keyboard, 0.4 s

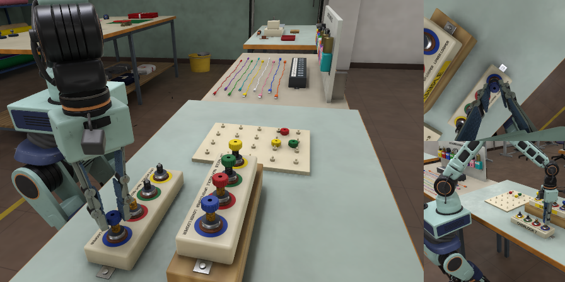R -176 326 393, 0 100 0, -79 0 -61, 25. Base. Camera 1277, -2 46 89, 100 3 0

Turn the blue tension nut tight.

> f1 q25 z15
